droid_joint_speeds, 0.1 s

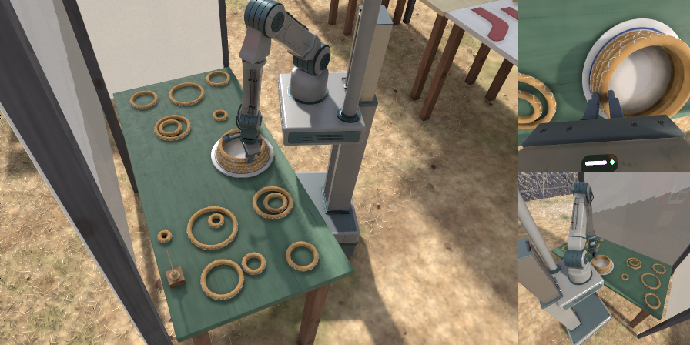R joints -49 41 -2 135 -31 10 58, 302 223 70, 3 -12 -99, 33 -93 13, 16. Torso joints 583. Base. Camera 293 1309 1207, -2 -66 -75, -100 3 0

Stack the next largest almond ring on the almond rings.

[0.04, 0.02, 0.02, -0.02, 0.00, 0.00, -0.02, 0.89, 0.000, 0.000, 0.000, 0.00]
